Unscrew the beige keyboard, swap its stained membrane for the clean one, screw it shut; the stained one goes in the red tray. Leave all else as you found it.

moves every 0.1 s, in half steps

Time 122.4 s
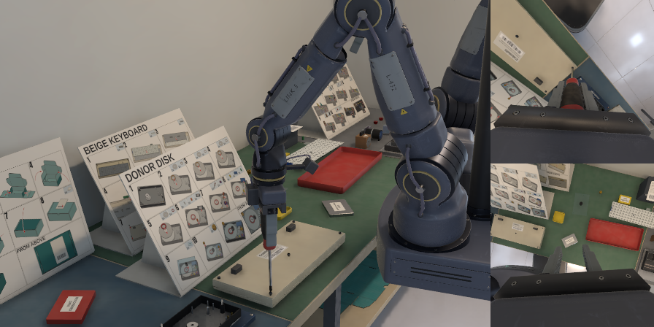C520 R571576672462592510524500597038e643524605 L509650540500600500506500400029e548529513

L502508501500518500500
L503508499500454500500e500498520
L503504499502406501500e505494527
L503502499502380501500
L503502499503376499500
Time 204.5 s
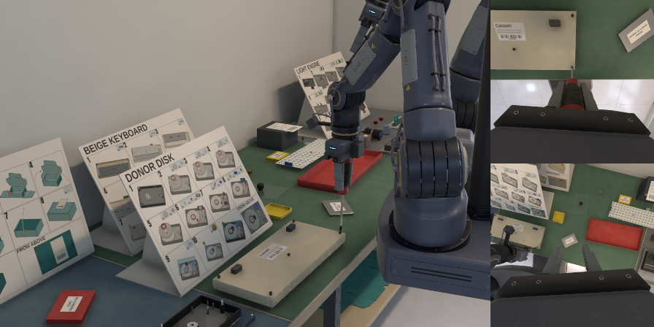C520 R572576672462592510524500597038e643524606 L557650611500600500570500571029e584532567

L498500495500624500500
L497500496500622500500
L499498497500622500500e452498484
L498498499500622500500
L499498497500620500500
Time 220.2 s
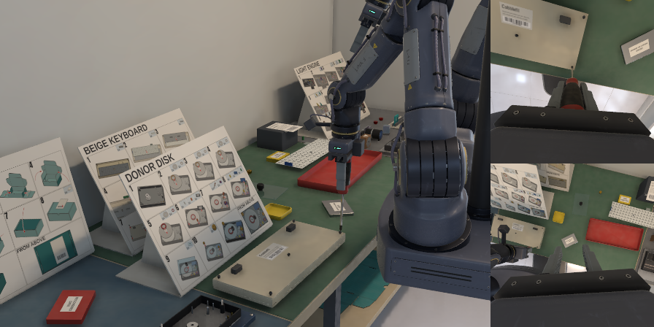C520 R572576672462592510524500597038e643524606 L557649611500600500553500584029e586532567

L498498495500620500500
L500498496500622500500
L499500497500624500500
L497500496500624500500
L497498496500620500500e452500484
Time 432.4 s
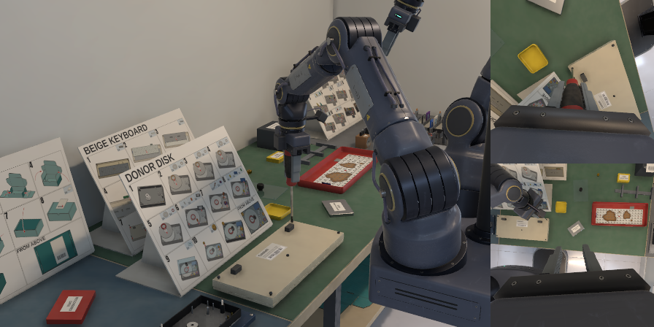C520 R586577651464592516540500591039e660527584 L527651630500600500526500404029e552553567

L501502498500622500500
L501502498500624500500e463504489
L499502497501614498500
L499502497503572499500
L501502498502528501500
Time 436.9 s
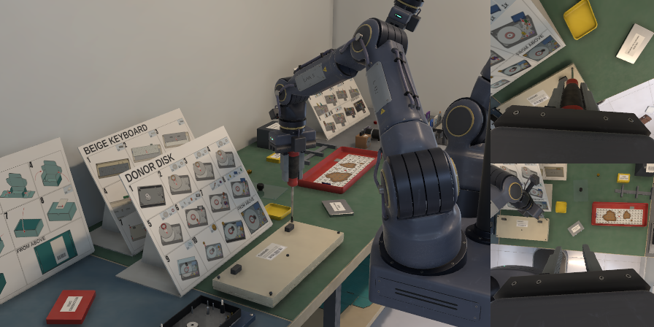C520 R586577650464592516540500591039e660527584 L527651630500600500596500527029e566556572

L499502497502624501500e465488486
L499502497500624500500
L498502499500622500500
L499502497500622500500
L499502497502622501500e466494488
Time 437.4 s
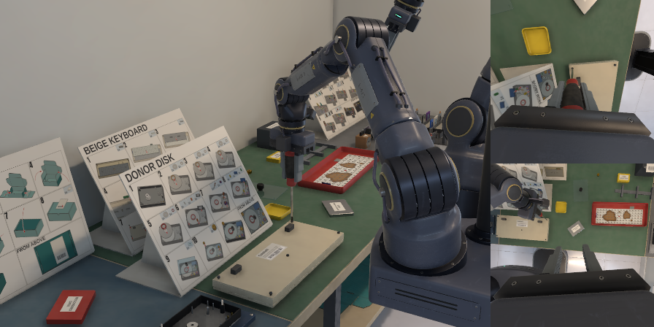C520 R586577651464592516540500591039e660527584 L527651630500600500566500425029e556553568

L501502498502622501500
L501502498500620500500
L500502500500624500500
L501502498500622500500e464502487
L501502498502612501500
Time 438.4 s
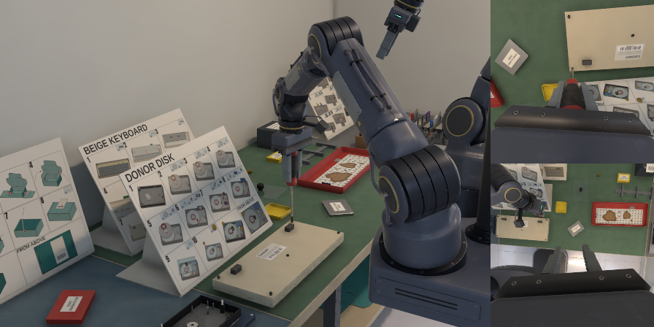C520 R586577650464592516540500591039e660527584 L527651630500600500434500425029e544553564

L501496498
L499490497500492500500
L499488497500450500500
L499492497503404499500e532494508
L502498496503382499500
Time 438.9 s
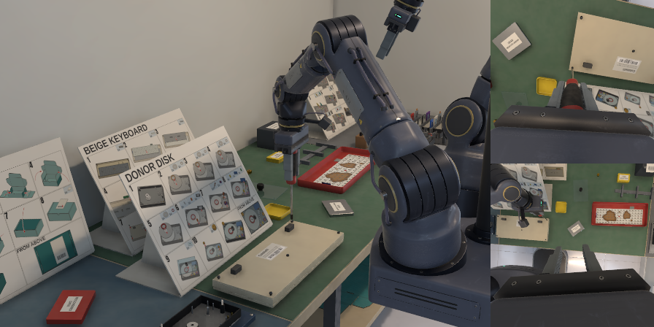C520 R586577650464592516540500591039e660527584 L527650630500600501463501407029e547552564

L502498496500378500500
L500498496498380499500
L500498496500376500500e539504516
L500498496500376500500
L502498496501378498500
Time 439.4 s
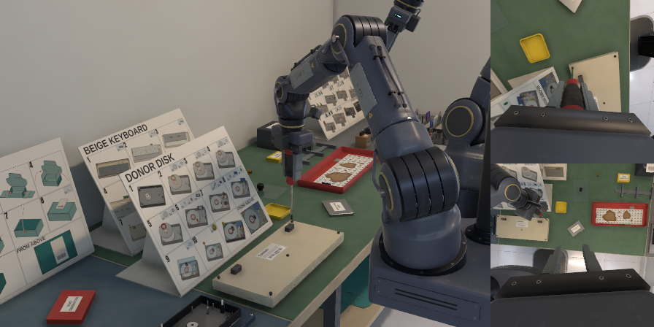C520 R586577650464592516540500591039e660527584 L527650630500600500568501427029e557552568

L501498498501380498500e537508515
L502498496500376500500
L504498497500378500500
L502498496500378500500
L500500496501378498500e537518515
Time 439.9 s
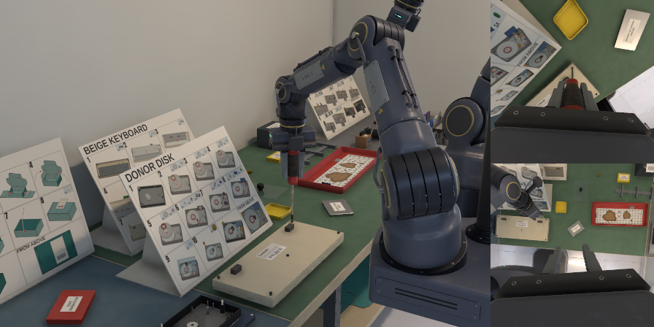C520 R586577651464592516540500591039e660527584 L527650630500600500596500528029e566555571

L501498498501376498500
L504498497500380500500
L501498498500380500500
L501498498501378498500e529522514
L501498498501376498500
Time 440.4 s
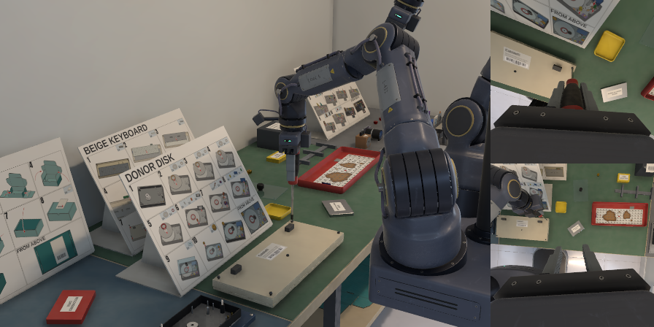C520 R586577650464592516540500591039e660527584 L528650630500600501516499599029e575560575

L501498498500376500500
L501498498500380500500e525526512
L501498498500376500500
L501500498500388500500
L501504498502428501500
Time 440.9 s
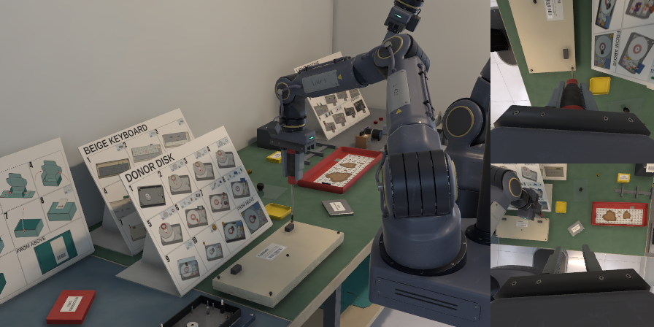C520 R586577650464592516540500591039e660527584 L528650630500600500419500559029e581566578

L501508498502480501500
L499506497500546500500e494498499
L499504497500596500500
L499502497500620500500
L500502496500622500500e478478490
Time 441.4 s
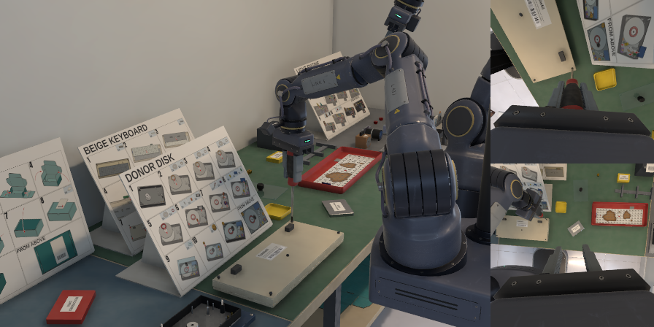C520 R586577650464592516540500591039e660527584 L528651630500600500453500588029e578564577

L500502496500622500500
L500502496500622500500
L500502496500624500500e472480489
L499502497500622500500
L499502497500622500500
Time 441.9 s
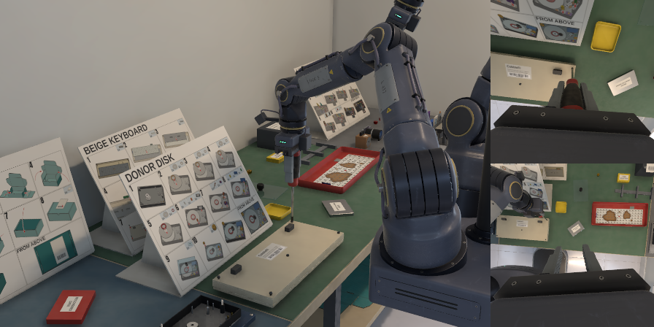C520 R586577650464592516540500591039e660527584 L528651630500600500559500581029e572559574

L499502497500622500500
L499502497502622501500e467484487
L499502497502624501500
L499502497500622500500
L499502497500622500500e464492487
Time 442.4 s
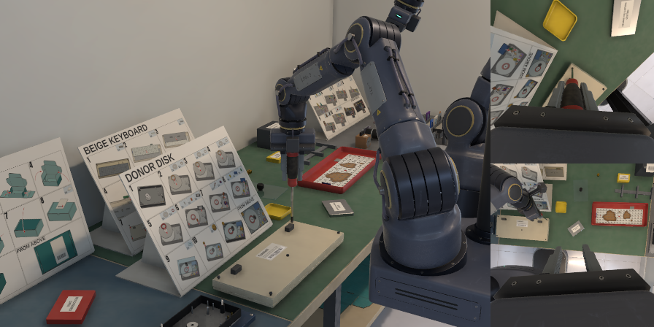C520 R586577650464592516540500591039e660527584 L527651630500600500599500483029e562554570

L499502497500624500500
L499502497502624501500
L499502497500624500500e462494487
L498502499500624500500
L501502498500622500500
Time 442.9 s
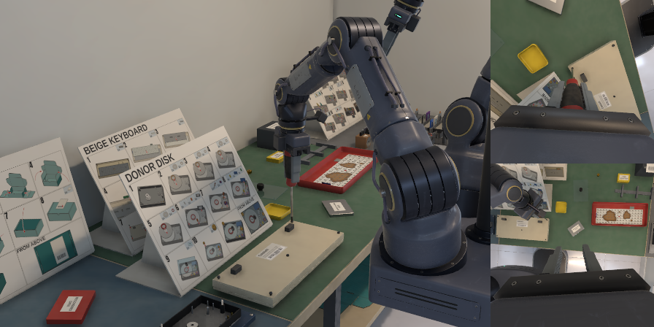C520 R586577650464592516540500591039e660527584 L527651630500600500527500404029e553553567

L501502498502624501500e462500487
L501502498502622501500
L501502498500612500500
L501502498500574500500
L499502497501530498500
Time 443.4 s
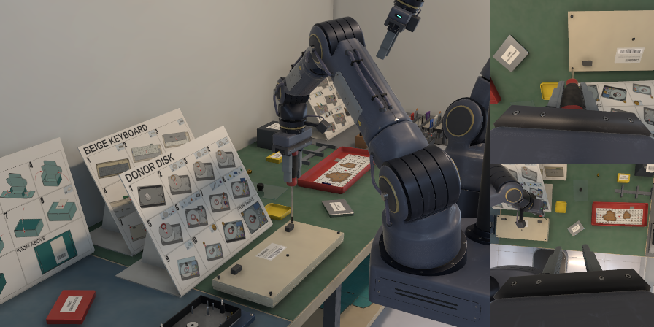C520 R586577651464592516540500591039e660527584 L527651630500600500435500424029e544553564

hold
hold
L502496496
L502490496502490501500
L501490498502450501500e522492504
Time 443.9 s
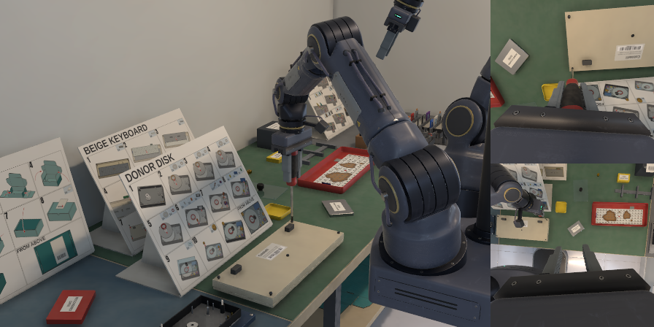C520 R586577651464592516540500591039e660527584 L527651630500600500434500425029e544553563

L499492497500404500500e535494510
L501496498500382500500e538498513
L500498496500380500500
L500498496501378498500
L500498496501378498500e538502513
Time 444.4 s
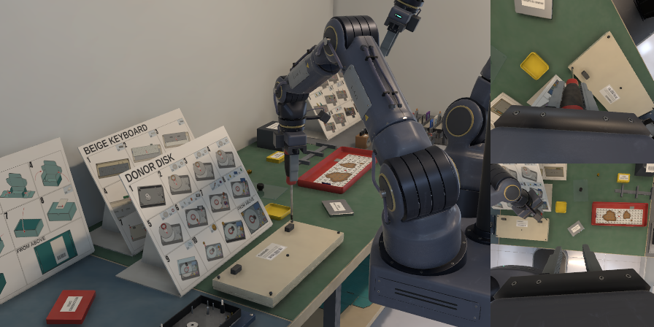C520 R586577651464592516540500591039e660527584 L527650630500600501518501402029e552552566

L502498496500378500500
L502498496500378500500
L502498496500378500500
L500500496501378498500e539512516
L502498496501376498500
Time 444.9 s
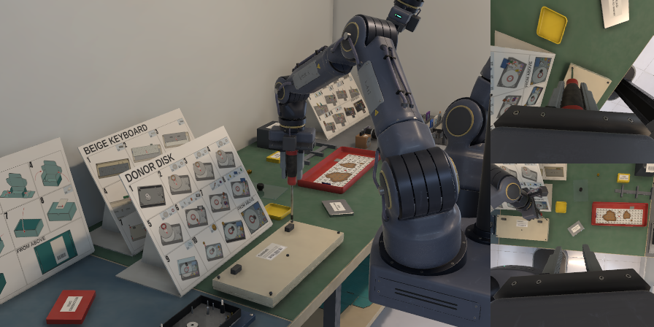C520 R586577650464592516540500591039e660527584 L527650630500600501599500485029e563554570

L502498496500378500500
L502498496500376500500
L501498498501380498500e533520515
L503498499501378498500
L503498499500378500500
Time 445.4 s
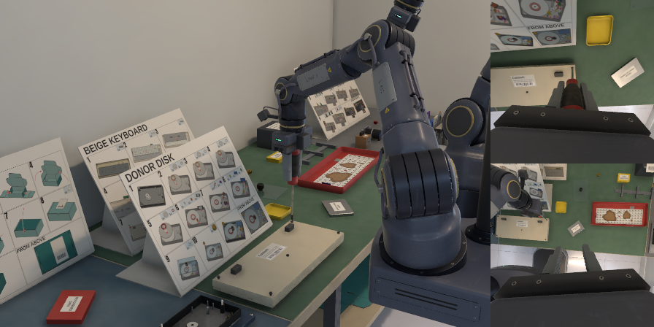C520 R586577650464592516540500591039e660527584 L527650630500600501566499575029e572558573

L501498498500378500500
L501498498501380498500e529524514
L501498498501378498500
L501498498500376500500
L499498497500380500500
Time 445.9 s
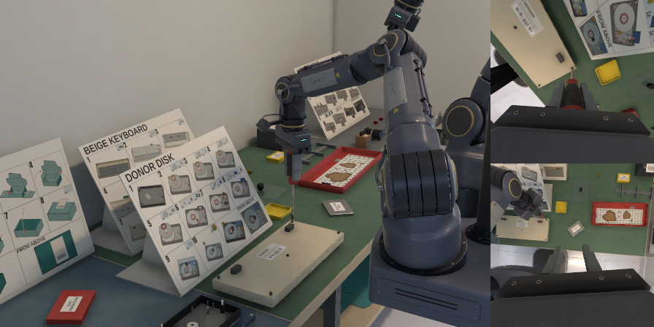C520 R586577651464592516540500591039e660527584 L528650630500600500450500587029e579564577

L501500498500388500500e522524510
L501506498500428500500
L501512498502472501500
hold
hold
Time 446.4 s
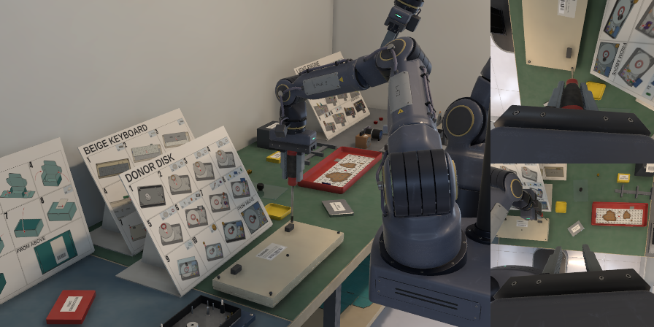C520 R586577650464592516540500591039e660527584 L528651630500600500412500548029e582568578

hold
L501506498500550500500
L501506498500600500500e484484492
L500504496500622500500
L500504496500624500500
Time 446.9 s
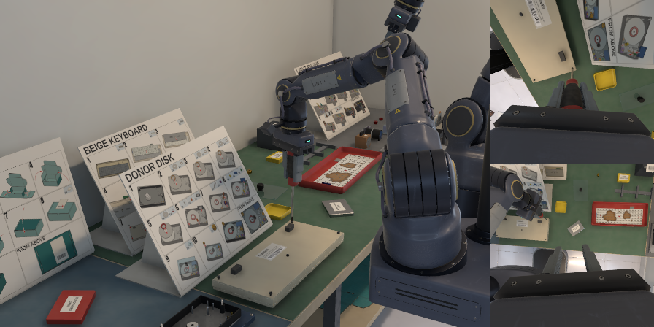C520 R586577650464592516540500591039e660527584 L528651630499600500443500582029e579565577

L500504496500624500500e474478490
L499504497500626500500
L499504497500626500500
L497504496500626500500e468482487
L497504496501624498500
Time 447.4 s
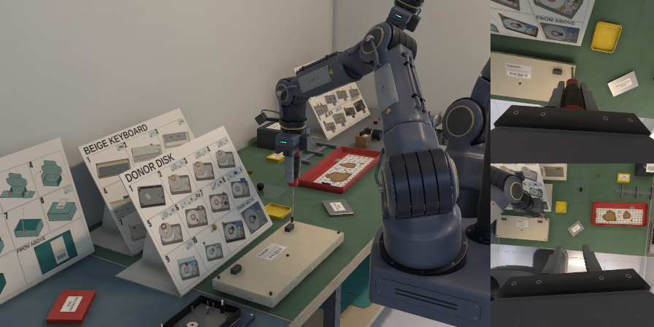C520 R586577650464592516540500591039e660527584 L528651630500600500558500582029e572559574

L499504497500626500500
L499504497502624501500e468484487
L499504497502626501500
L499504497500626500500
L499504497500626500500
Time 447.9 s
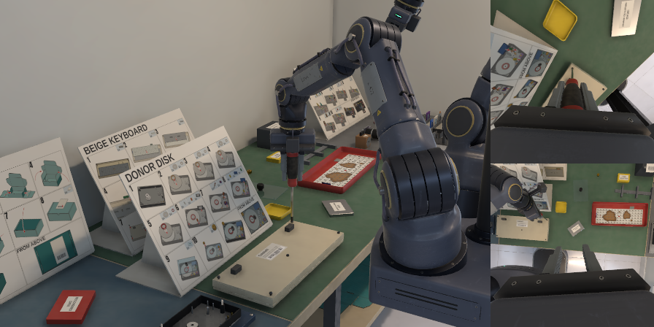C520 R586577650464592516540500591039e660527584 L527651630500600500598500483029e563555570

L499504497500624500500e464492487
L499504497502618501500
L499504497502592501500
L501498498500500500500
L501498498
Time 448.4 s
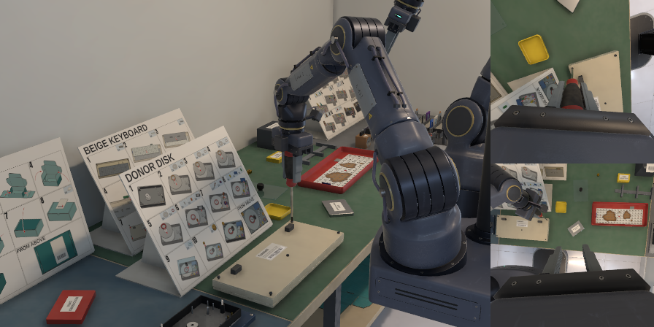C520 R586577650464592516540500591039e660527584 L527651630500600500563500423029e556553568

hold
hold
hold
hold
L499498497500504500500
L499498497500506500500
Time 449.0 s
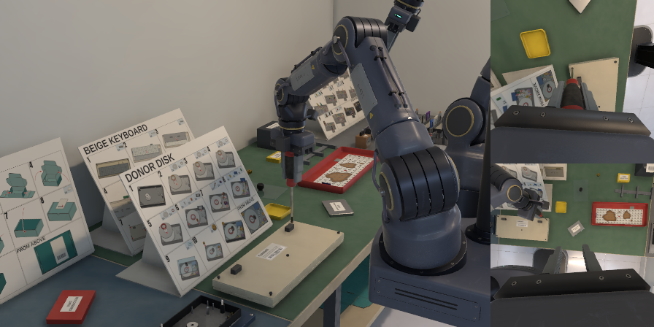C520 R586577651464592516540500591039e660527584 L527651630500600500568500427029e556553568

L500488496
L500476496502494501500
L493468486500458500500
L487470472500418500500e526482492
L476482458500398500500e528482491
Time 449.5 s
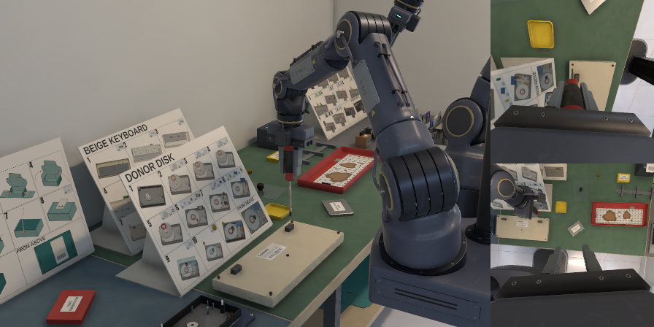C520 R586577650464592516540500591039e660527584 L526646627500600500586500448029e559550566

L470492446500390500500e522484491
L462498436501392498500e513484486
L455498426500392500500e511484485
L449498416500390500500e507484486
L448498414500392500500e503488488
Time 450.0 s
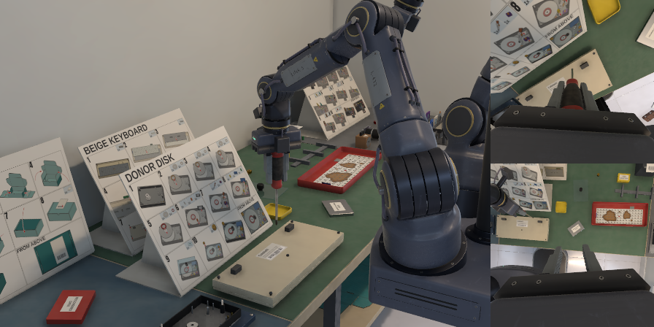C520 R586577650464592516540500591039e660527584 L515645610500600501590500544029e563546563

L444498407500392500500e500490491
L445498406500394500500e496494494
L443498405500392500500e491498496
L442500407500392500500e487504500
L444498407500394500500e482508505
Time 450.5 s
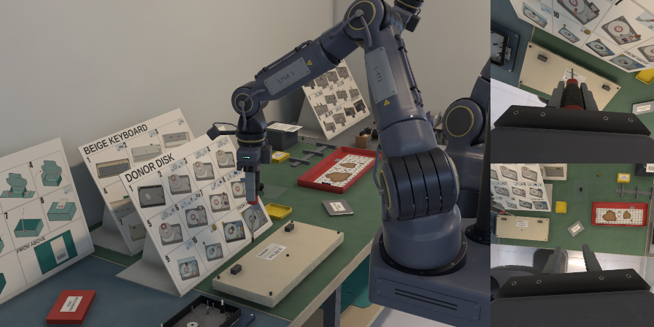C520 R586577650464592516540500591039e660527584 L501645588500600501521499598029e561544561

L447498411500394500500e479512508
L449498416500392500500e477516511
L453500425500394500500e475522515
L459500432500392500500e477524516
L465500442500394500500e478528518
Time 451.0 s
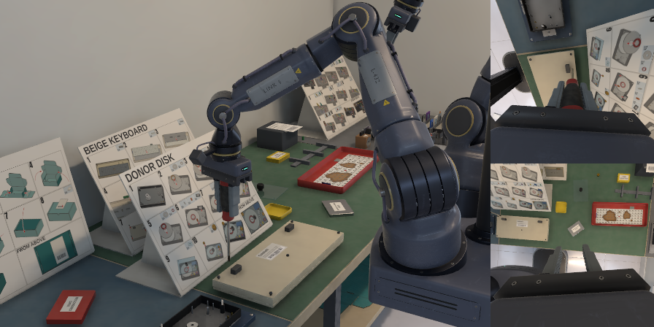C520 R586577650464592516540500591039e660527584 L486645565500600501423499564029e555549564

L473498454500392500500e484530521
L480498468500400500500e490530522
L491500482500438500500e493522514
L497502492500476500500
hold
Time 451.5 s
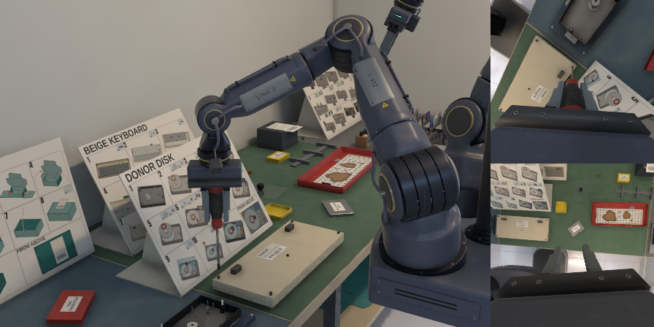C520 R586577650464592516540500591039e660527584 L482646558500600500400500501029e552555568

L501500498
hold
hold
L500510500
L499520502
L499520502
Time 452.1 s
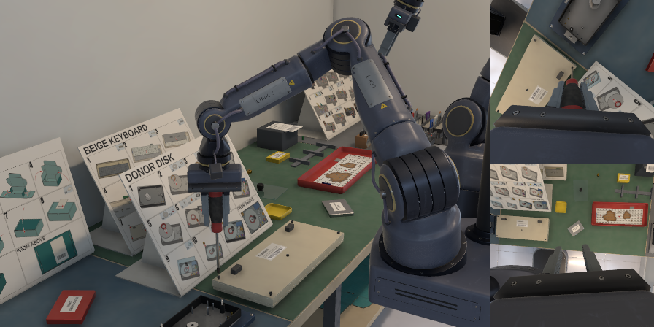C520 R586577650464592516540500591039e660527584 L481649559500600500400500501029e551556569

L502512501
L501508498
L501506498500510500500
L501504498501550498500
L503504499503594499500e486472474
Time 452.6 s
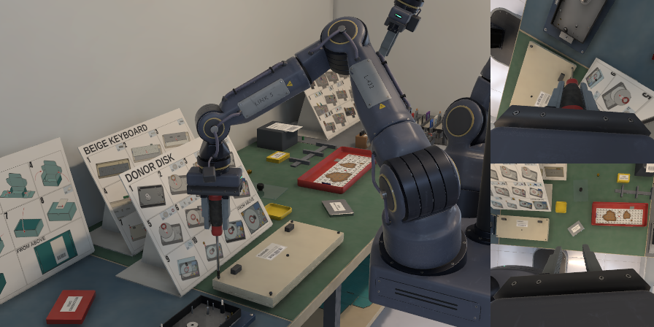C520 R586577650464592516540500591039e660527584 L481650559500600500403500525029e550555568

L504504497503618499500
L504504497502624501500
L504504497503624499500e478466459
L502504496503624499500
L501504498501626498500
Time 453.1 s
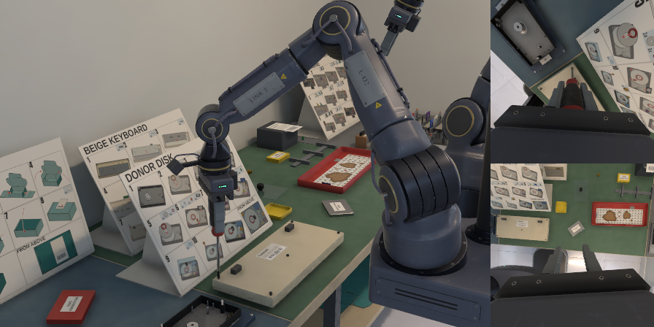C520 R586577650464592516540500591039e660527584 L482650559500600500479500598029e545546558

L501504498500624500500
L502504496503624499500e472474451
L502504496503622499500
L502504496502622501500
L501504498502624501500
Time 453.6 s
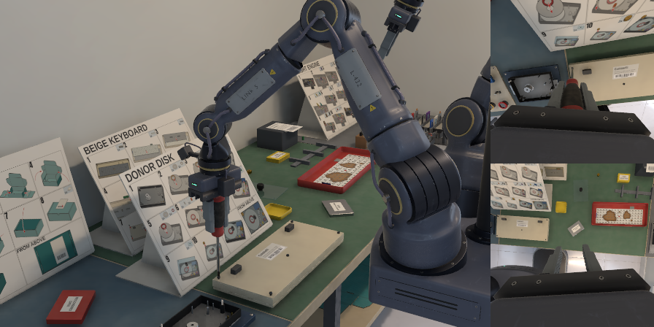C520 R586577650464592516540500591039e660527584 L481650558500600500579500561029e539540545

L501504498501624498500e471490453
L501504498501624498500
L501504498502624501500
L501502498502622501500e471494458
L501502498502620501500
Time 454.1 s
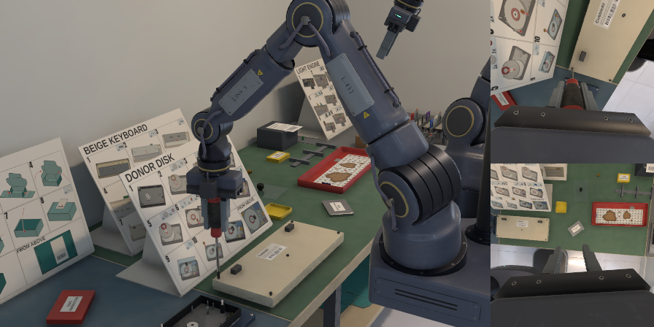C520 R586576650464592516540500591039e660527584 L481651558500600500589500455029e531537533

L501502498500624500500
L501502498500624500500e474504461
L501502498501622498500
L501502498502624501500
L501502498502616501500e478506467
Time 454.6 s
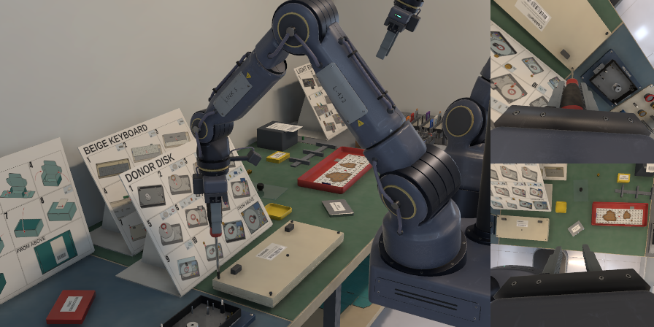C520 R586577650464592516540500591039e660527584 L481651558500600500499500400029e525538523

L500502500500576500500
L500502500500528500500
hold
hold
L501496498
L501492498502492501500
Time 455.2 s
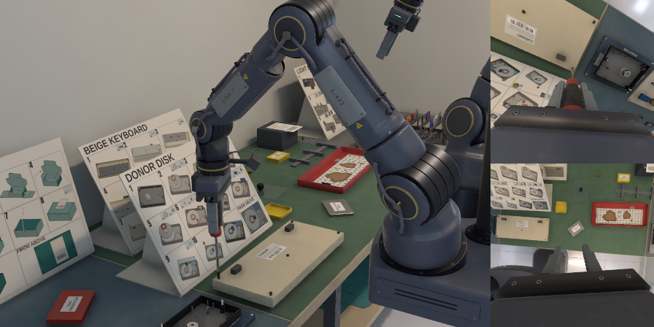C520 R586577650464592516540499591039e660527584 L481650559500600500477500403029e523538521

L501490498500450500500
L504494497500404500500
L503498499500382500500e523494535
L503498499500380500500
L503498499500378500500
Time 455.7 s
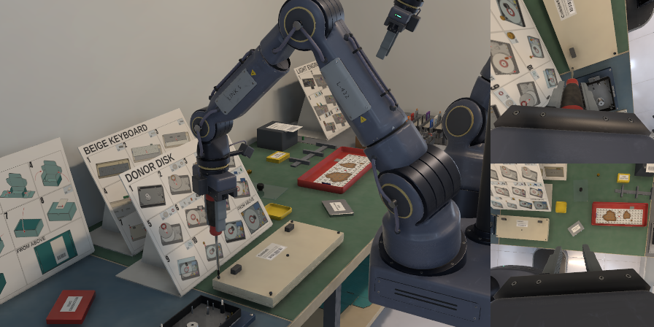C520 R586576650464592516540499591039e660527584 L481650559500600501563500423029e528537526

L502498496500376500500e524500542
L502498496500380500500
L504498497501380498500
L504500497501378498500e525508545
L503500499498378499500
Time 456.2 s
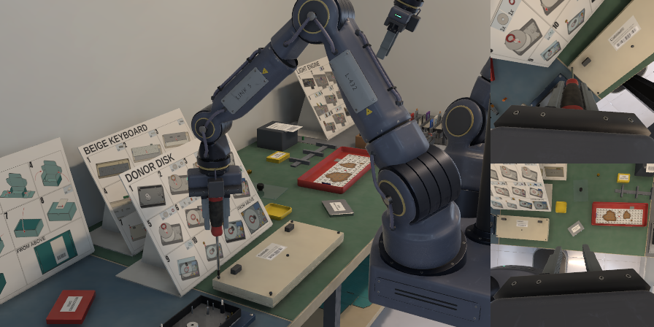C520 R586577650464592516540499591039e660527584 L481650558500600501597500523029e534537537

L504498502498378499500
L503498499500378500500
L501498498500376500500e526518548
L503498499501378498500
L502498501500378500500e525526549
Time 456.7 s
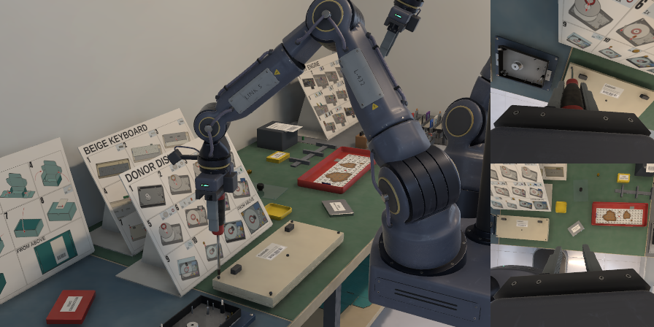C520 R586577650464592516540499591039e660527584 L482649559500600501522499597029e542541549

L501500498500380500500
L500500500500378500500e523532550
L500498500500380500500
L500498500500376500500
L501500498500376500500e518538542
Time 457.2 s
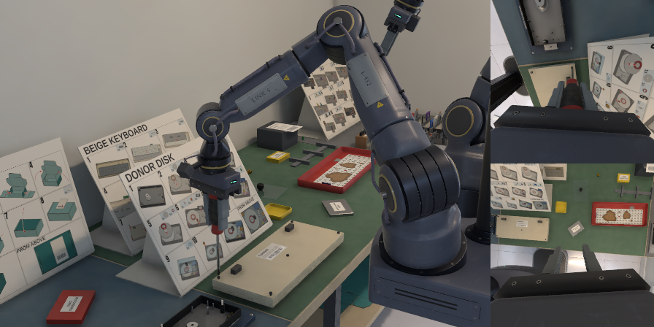C520 R586577650464592516540499591039e660527584 L481649559500600500421500562029e548549562

L501500498501378498500
L501500498500388500500e514538535
L501504498500430500500
L501508498500482500500
L502508496500546500500
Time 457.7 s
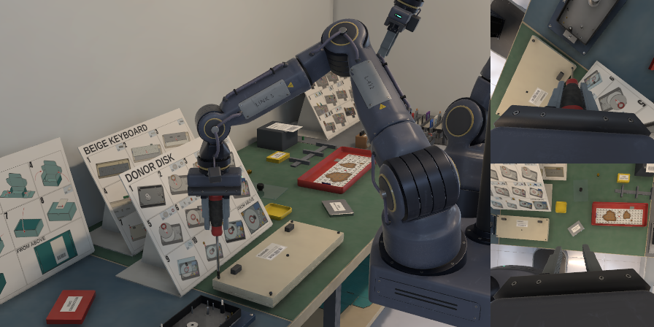C520 R586577650464592516540500591039e660527584 L481651559500600500400500507029e551557569

L503504499502594501500e486472474
L504502497503618499500
L501502498503622499500
L502502496503624499500e476466458
L502502496503626499500
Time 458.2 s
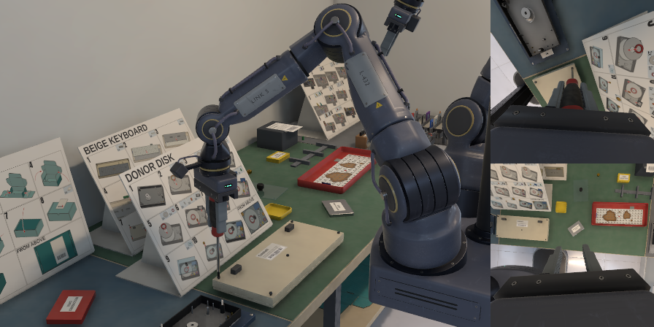C520 R586577650464592516540500591039e660527584 L481651559500600500458500591029e546548560

L503502499502622501500
L503502499502624501500
L502502496503624499500e472476451
L502502496503624499500
L501502498501622498500
